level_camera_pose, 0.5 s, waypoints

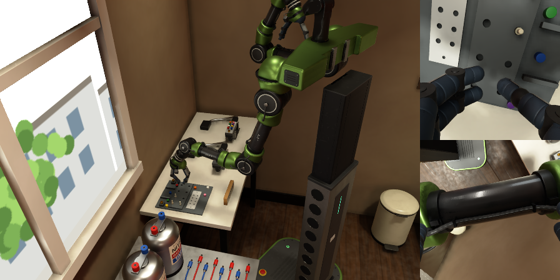R 372 635 1704, 0 100 0, -71 0 71, 126, tips 0 -75 146, 12 74 147, -12 74 147. L -223 1318 1497, 7 100 -7, -99 8 14, 13, tips 0 16 146, 12 -14 147, -12 -14 147. Base. Camera 2261, -3 58 82, 100 5 0
R593659676500600500429500571126t500500500i500500500m500500500 L444829624507600493401508514013t500500500i500500500m500500500 B500500500

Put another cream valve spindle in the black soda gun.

L435837613506600493401507514013i500501500
